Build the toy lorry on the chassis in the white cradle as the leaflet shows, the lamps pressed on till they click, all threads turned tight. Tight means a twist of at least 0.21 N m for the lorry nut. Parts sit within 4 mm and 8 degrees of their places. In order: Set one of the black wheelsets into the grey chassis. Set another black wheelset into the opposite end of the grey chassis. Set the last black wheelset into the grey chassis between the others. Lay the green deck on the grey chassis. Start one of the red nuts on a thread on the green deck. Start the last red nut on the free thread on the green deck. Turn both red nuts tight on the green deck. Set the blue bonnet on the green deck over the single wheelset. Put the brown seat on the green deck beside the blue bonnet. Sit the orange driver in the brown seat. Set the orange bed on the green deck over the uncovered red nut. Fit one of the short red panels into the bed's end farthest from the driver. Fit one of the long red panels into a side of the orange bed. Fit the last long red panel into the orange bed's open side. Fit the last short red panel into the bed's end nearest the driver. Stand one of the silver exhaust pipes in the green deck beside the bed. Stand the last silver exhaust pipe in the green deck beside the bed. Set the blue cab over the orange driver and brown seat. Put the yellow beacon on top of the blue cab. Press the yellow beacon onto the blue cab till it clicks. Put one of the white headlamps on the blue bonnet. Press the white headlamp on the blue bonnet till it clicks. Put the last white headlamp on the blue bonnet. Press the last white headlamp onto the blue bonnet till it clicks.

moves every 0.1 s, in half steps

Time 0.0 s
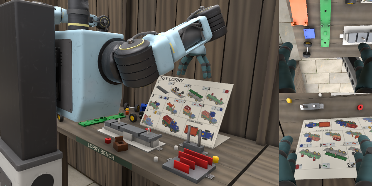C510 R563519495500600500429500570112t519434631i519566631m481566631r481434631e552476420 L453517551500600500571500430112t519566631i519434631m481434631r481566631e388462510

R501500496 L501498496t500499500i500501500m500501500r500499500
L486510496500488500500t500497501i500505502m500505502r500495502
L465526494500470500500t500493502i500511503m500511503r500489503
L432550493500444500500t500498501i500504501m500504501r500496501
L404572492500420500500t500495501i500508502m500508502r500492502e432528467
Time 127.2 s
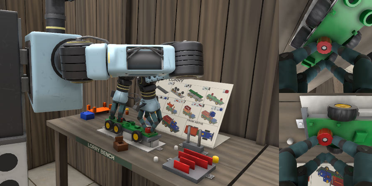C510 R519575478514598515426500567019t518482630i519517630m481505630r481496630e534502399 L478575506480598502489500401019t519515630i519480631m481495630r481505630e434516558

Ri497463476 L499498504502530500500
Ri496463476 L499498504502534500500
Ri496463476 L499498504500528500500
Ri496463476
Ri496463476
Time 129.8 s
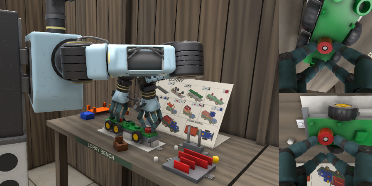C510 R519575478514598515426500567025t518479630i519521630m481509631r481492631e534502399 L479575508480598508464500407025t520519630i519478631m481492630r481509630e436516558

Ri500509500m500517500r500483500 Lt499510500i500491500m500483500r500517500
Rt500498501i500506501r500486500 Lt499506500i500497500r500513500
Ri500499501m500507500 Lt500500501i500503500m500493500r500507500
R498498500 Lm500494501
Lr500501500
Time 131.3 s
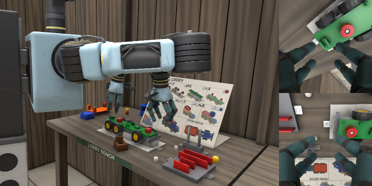C510 R530561461510599512426500567034t518475631i519525631m481525631r481475631e532498381 L472566516484599506526510404034t519525631i519475631m481474632r481525631e425512562

R580462365489500509500e464496385 L451504552518378488500
R580462365489500509500e459498394 L451504554518376488500
R580462365489500509500 L455504555516374488500
R580462363489500509500 L458506557515374490500
R575466368489500509500 L462506560513376490500
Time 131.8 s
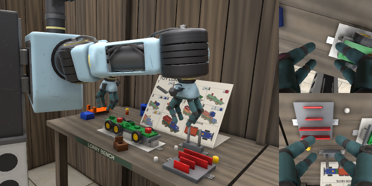C510 R546553434504600505426499567034t518475631i519525631m481525631r481475631e524498359 L463567527488599504591513461034t519525631i519475631m481474632r481525631e406511564

R570474378489500509500 L466504564513376490500
R554494404491500507500 L465504566513376490500
R537520434 L461504566511376491500
R521530462 L457504565511374491500
R508524483 L454506563509374491500
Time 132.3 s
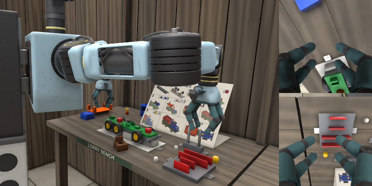C510 R556554418500600501426499567034t518475631i519525631m481525631r481475631e519500350 L455568540491600503588506546034t519525631i519475631m481474632r481525631e389509562

L450506560509374491500
R498504498498500500500 L446504558507376491500
R498500498 L445504554507376493500
Re504500502 L443504549505374493500e428486461
L440504545505374493500e433490459
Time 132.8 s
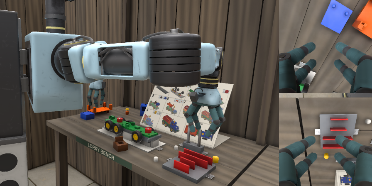C510 R556555418500600500426500567034t518475631i519525631m481525631r481475631e519501350 L445569552496600502520499598034t519525631i519475631m481474632r481525631e373505555

L438504541503374492500
L441508539503376494500
L443512539501376494500
L451524536501390496500
L462540529501414496500
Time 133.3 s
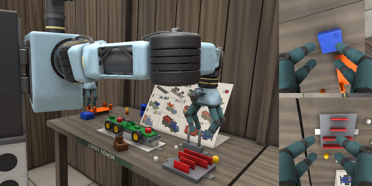C510 R556555418500600500426500567034t518475631i519525631m481525631r481475631e519501350 L433572560499600500440499580034t519525631i519475631m481474632r481525631e361502546

L475540521500446498500
L487528510500472498500
hold
hold
hold
L498502498t500501500i500499501r500501500
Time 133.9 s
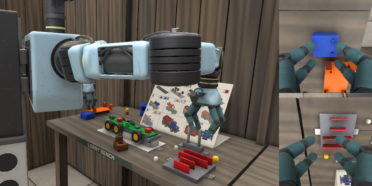C510 R556555418500600500426500567034t518475631i519525631m481525631r481475631e519501350 L431577562500600500426500568034t519525631i519475631m481474632r481525631e359501545

L500518498t500513500i500487501m500488500r500513500
L500534498t500519500i500482500m500482499r500519500
L500546498e511510511
L498550500i500490499
L498544498500500500500
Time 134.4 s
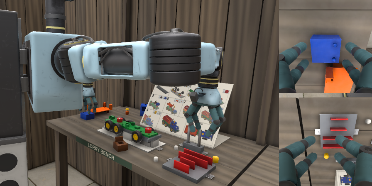C510 R556555418500600500426500567034t518475631i519525631m481525631r481475631e519501350 L431583562500600500427500568069t519543631i519458631m481458631r481543632e361502547

L498536500i500498500m500498500
L498522498
hold
hold
hold
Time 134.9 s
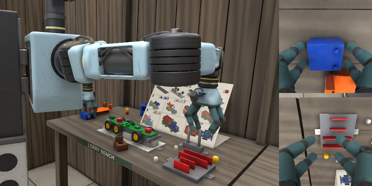C510 R556555418500600500426500567034t518475631i519525631m481525631r481475631e519501350 L431588562500600500427500568072t519544631i519456631m481456631r481544631e362503548

hold
Lt499490500i500505500m500505500r500490500
hold
Lt500495500i500505500m500505500r500496500
Lt500497500i500505500m500505500r500496500
Li500505500m500505500
Li500505500m500505500
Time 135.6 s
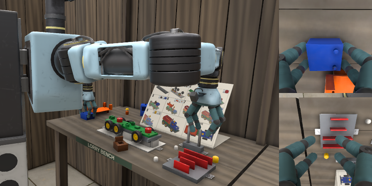C510 R556555418500600500426500567034t518475631i519525631m481525631r481475631e519501350 L431588562500600500427500568058t518536631i519462631m481462631r481536632e362503548

Lt500493499i500510499m500510499r500490498
Lt500486497i500520497m500520497r500480496
Lt500483496i500525495m500525495r500474494
Lt500486497i500522496m500522496r500478495
L500486500t500490498i500518497m500518497r500483497
L500464498500502500500t500492499i500515498m500515498r500486498
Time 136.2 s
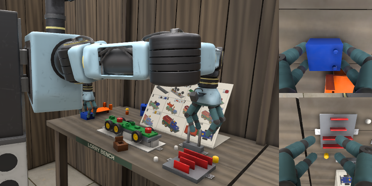C510 R556555418500600500426500567034t518475631i519525631m481525631r481475631e519501350 L431588562500600500427500568054t518533631i519463631m481463631r481534631e362503548

L505440495500506500500t500493499i500513498m500513498r500489498
L510420487500512500500t500494500i500511499m500511499r500490499
L527410475500526500500
L549408464500546500500i500510499m500510499r500490499
L577422447500570500500t500493499i500511499
